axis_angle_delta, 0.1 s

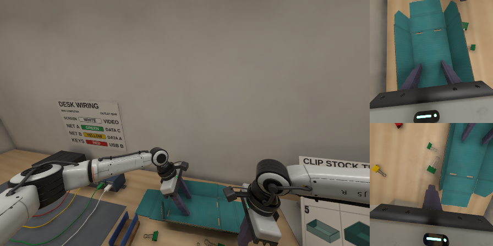R 416 -103 62, 0 9 -100, 100 6 0, 0. L 526 91 19, 3 -43 -90, -100 -6 0, 63. Base. Camera 158 20 534, 91 20 -35, 22 -98 0

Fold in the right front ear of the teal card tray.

right position: 2.7 0.2 -1.8; rotation: 0.69 -0.72 -0.10 0.1; gripper: 0.0
left position: -0.3 -0.1 -1.4; rotation: 0.80 0.56 -0.22 0.7; gripper: 6.4
base: 0.0 0.0 0.0
